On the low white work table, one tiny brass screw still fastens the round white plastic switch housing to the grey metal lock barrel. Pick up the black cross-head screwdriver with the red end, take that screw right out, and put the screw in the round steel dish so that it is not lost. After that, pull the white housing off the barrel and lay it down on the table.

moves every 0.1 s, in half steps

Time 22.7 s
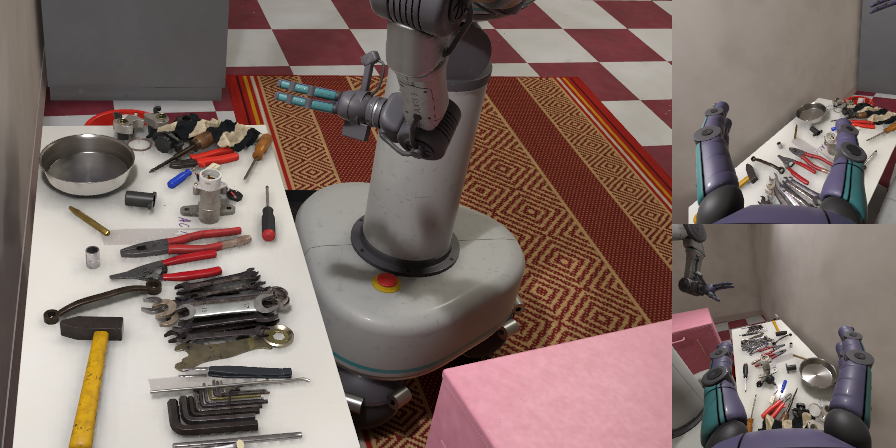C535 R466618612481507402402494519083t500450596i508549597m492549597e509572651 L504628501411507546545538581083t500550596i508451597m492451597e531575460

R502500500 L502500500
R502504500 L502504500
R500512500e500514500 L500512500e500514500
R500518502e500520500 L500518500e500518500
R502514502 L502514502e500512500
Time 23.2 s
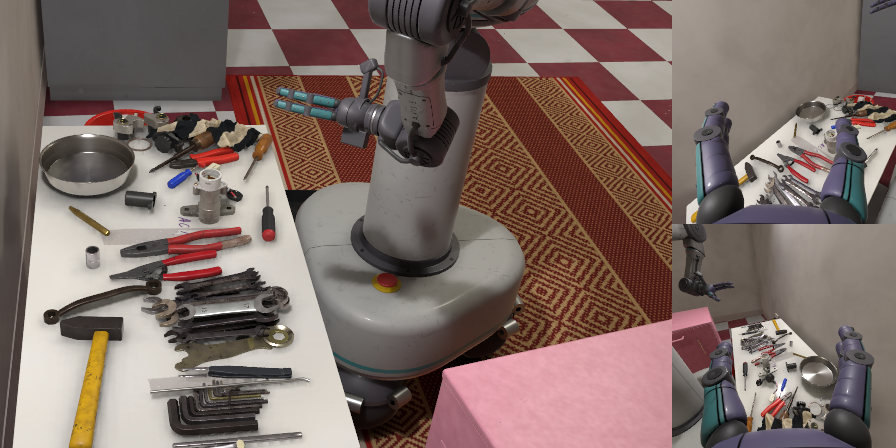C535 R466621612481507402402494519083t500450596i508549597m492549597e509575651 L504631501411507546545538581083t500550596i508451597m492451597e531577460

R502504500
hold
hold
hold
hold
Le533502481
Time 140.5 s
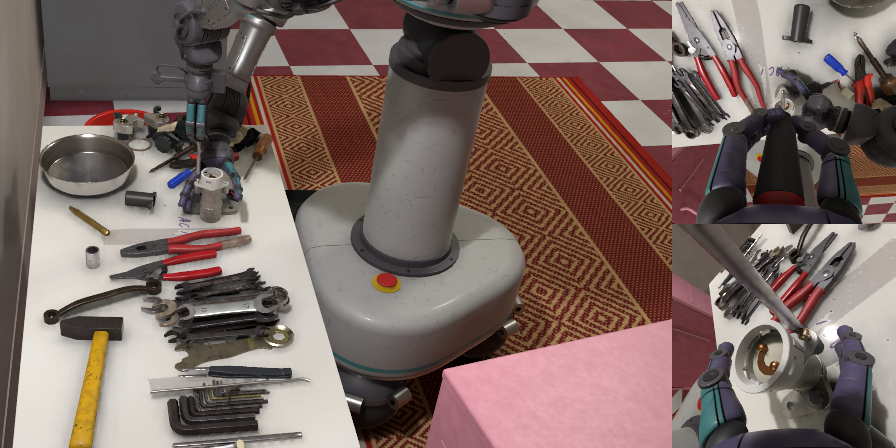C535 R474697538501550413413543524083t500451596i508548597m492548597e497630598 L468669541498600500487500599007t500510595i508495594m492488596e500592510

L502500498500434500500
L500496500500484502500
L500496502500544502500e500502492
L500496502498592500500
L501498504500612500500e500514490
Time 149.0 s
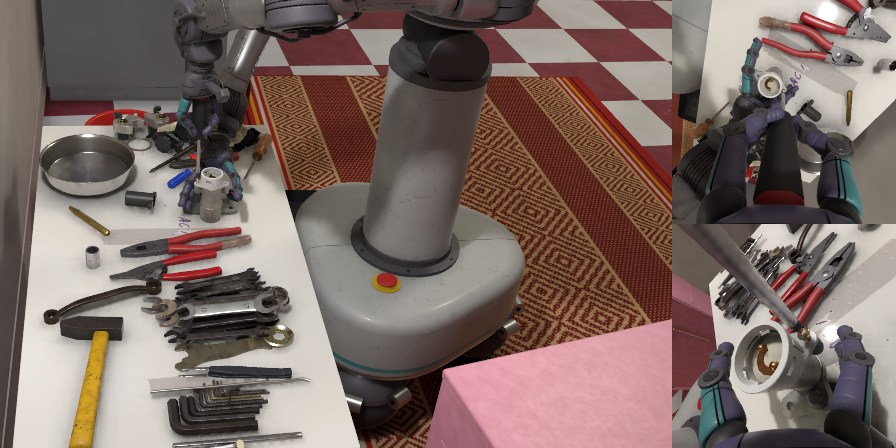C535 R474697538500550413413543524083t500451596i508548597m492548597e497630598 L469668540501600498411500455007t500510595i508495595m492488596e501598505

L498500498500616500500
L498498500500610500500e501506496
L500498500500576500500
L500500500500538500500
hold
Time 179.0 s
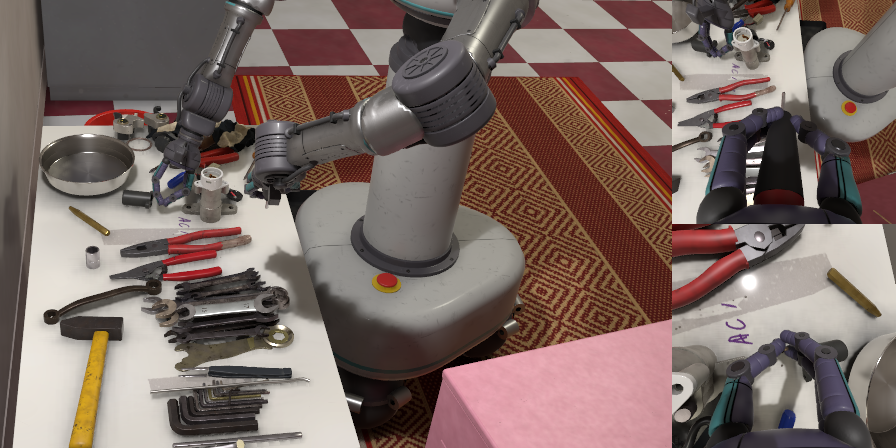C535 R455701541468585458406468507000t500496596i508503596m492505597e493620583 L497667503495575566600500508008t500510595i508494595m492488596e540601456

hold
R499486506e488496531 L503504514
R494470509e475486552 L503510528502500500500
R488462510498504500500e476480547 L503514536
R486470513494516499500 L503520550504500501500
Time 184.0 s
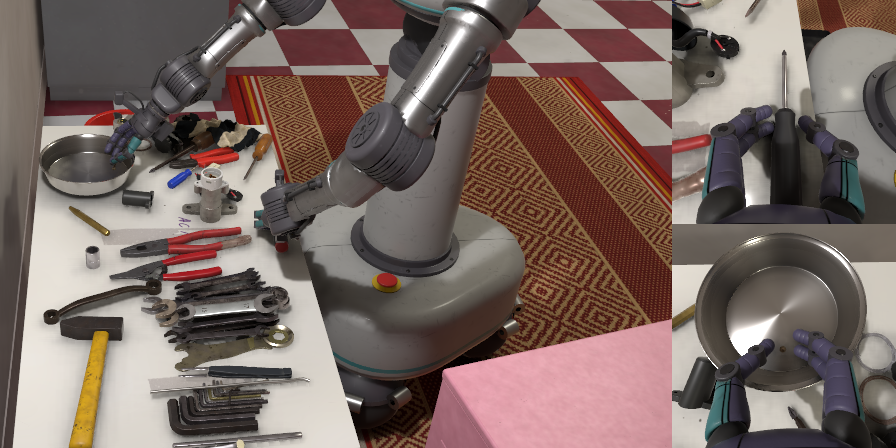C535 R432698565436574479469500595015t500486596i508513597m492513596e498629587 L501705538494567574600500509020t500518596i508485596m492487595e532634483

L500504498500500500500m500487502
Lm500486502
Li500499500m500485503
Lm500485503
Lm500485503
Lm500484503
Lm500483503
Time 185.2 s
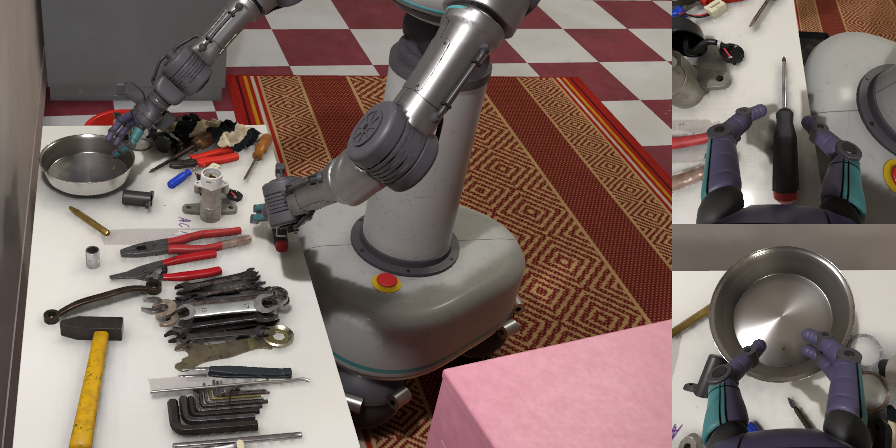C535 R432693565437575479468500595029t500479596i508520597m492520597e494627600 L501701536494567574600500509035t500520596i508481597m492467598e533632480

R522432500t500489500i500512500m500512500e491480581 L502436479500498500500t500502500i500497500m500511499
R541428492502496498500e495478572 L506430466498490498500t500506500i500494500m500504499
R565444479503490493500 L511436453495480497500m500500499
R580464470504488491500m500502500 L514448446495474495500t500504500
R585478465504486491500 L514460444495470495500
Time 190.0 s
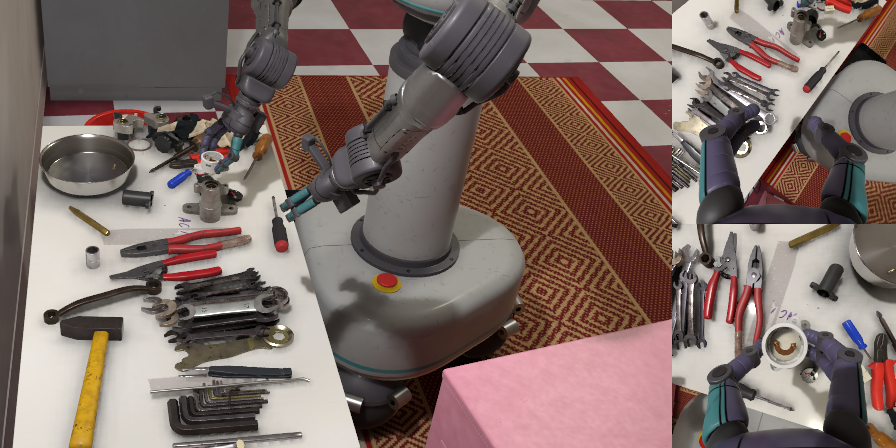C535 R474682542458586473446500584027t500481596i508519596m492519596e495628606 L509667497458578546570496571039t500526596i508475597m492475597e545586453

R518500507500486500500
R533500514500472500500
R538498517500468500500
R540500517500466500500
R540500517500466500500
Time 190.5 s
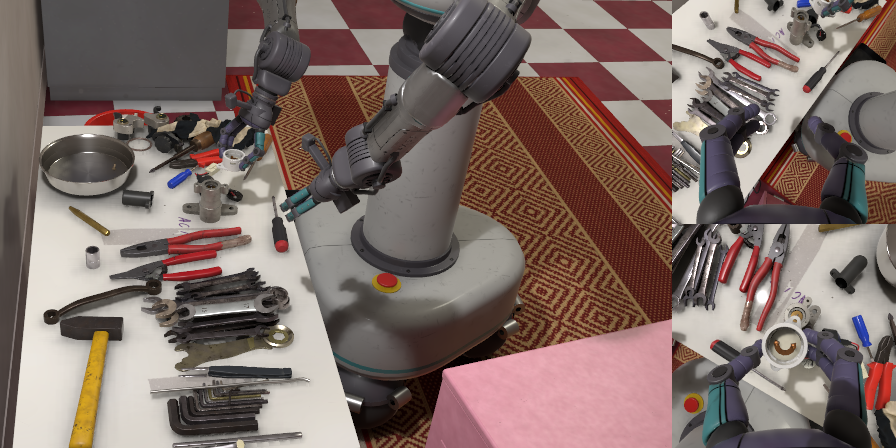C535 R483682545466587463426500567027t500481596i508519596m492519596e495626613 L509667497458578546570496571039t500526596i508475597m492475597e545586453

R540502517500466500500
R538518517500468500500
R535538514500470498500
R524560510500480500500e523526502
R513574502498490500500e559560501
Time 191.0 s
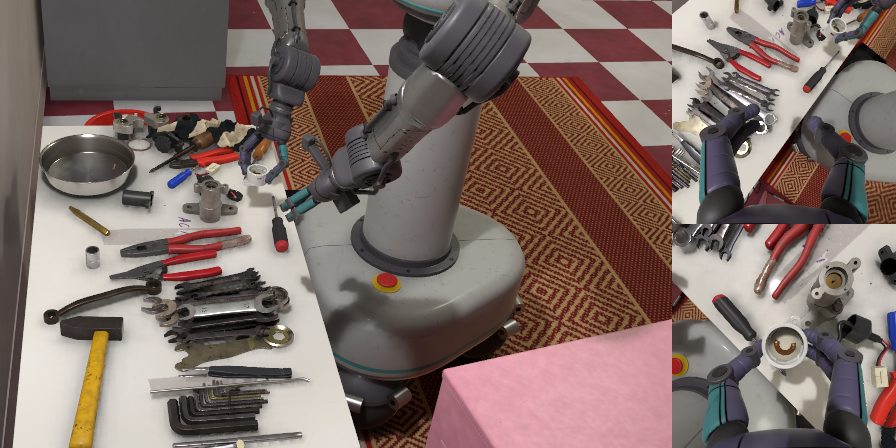C535 R491690548476587456412500548027t500481596i508519596m492519596e497628617 L509667497458578546570496571039t500526596i508475597m492475597e545586453

R504570499e582572501
R501558504e575558496
R501544504e551536490
R500530502t500507498i500494499m500495499e531520490
R500514502t500502500i500498500m500498500
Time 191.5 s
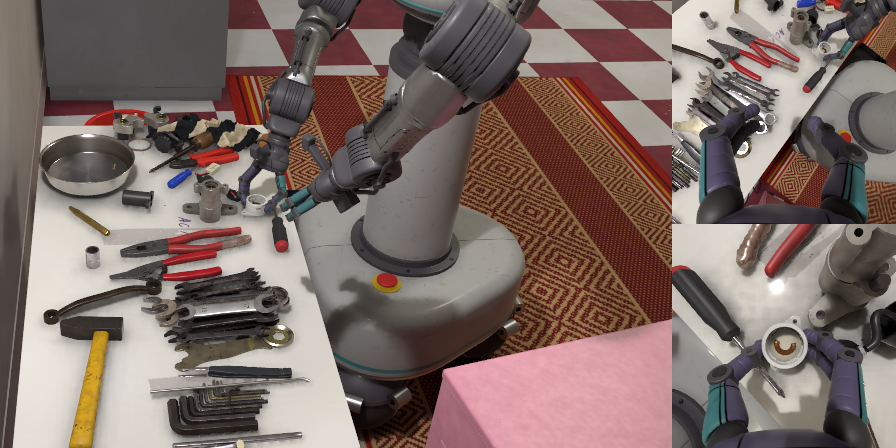C535 R492704549477586455411500546027t500481596i508519596m492519596e514641615 L509667497458578546570496571039t500526596i508475597m492475597e544586453

Rt500499500i500501500m500501500
R500500500
Rt500499500i500501500m500501500
Ri500501500m500501500
Rt500497500i500503500m500503500
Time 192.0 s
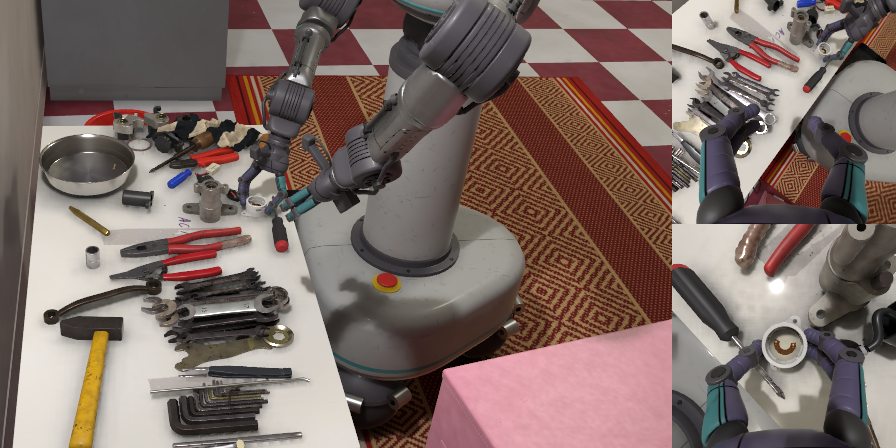C535 R492705549477586455411500546031t500479596i508521596m492521596e514641615 L509667497458578546570496571039t500526596i508475597m492475597e545586453

Ri500503500m500504500
Ri500503500m500502500
Rt500498500m500501500
Rt500498500m500501500
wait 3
R503478504t500498500i500502500m500502500
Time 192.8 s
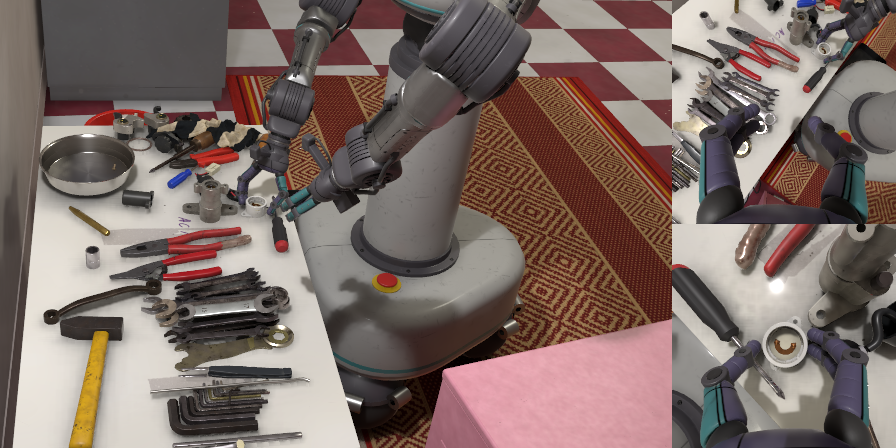C535 R492704549477586455411500546038t500475596i508524596m492524596e514641615 L509667497458578546570496571039t500526596i508475597m492475597e545586453

R505454507t500497500i500503500m500503500
R506436511
R505424515500502500500
R500416520500508500500
R497414525500514500500
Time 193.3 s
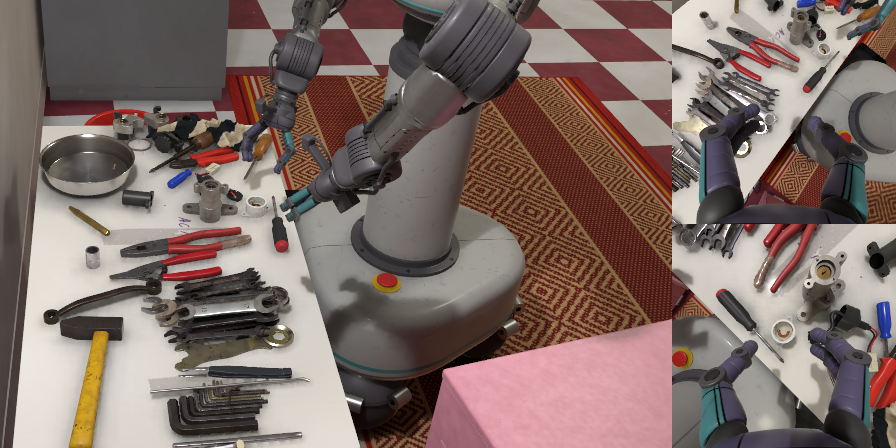C535 R492684553475586456413500550043t500472596i508527596m492527596e511636624 L509667497458578546570496571039t500526596i508475597m492475597e545586453

R495416529500516500500
R493420528500516500500
R494434523500514500500e496484521
R496452519500512500500
R498474511
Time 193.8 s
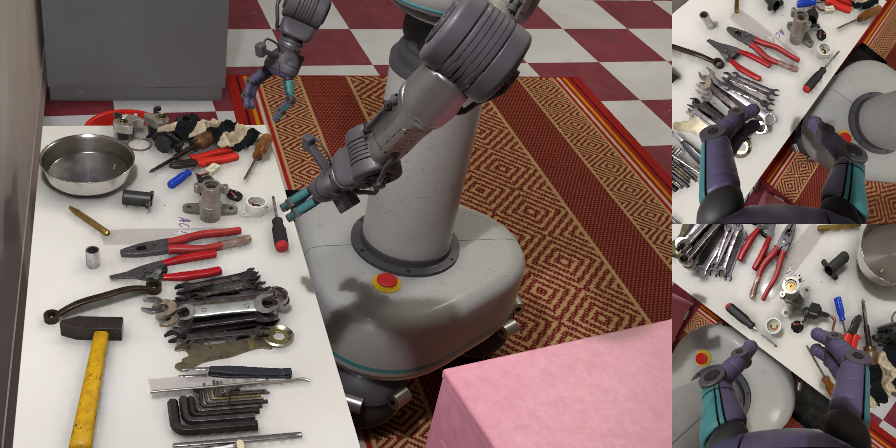C535 R491666559470586460421501561043t500472596i508527596m492527596e510631632 L509667497458578546570496571039t500526596i508475597m492475597e545586453

hold
hold
R500500500
hold
hold
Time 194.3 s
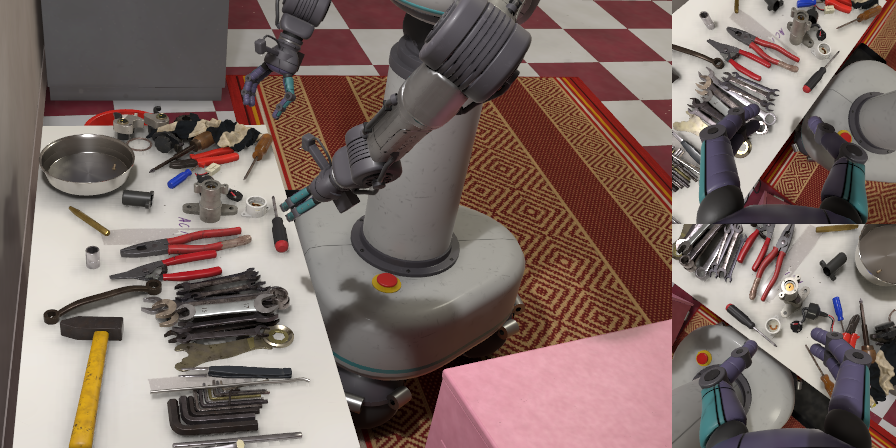C535 R491666559470586460421500561043t500472596i508527596m492527596e509630632 L509667497458578546570496571039t500526596i508475597m492475597e545586453

hold
hold
hold
hold
hold
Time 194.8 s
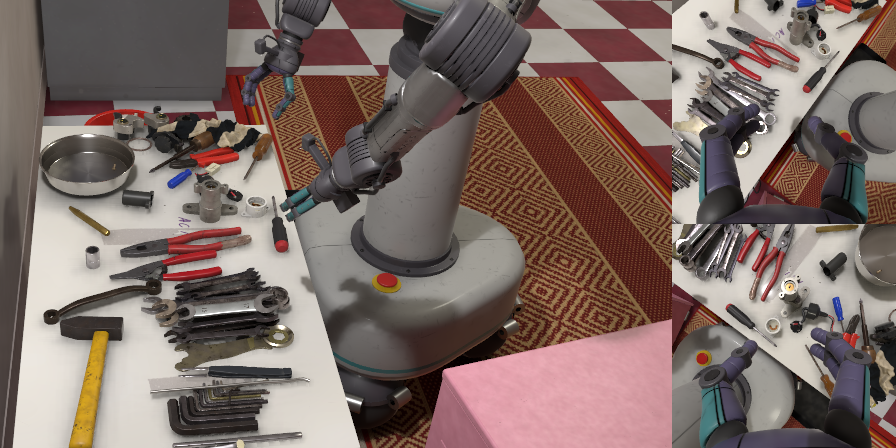C535 R491666559470586460421500561043t500472596i508527596m492527596e509630632 L509667497458578546570496571039t500526596i508475597m492475597e545586453

done
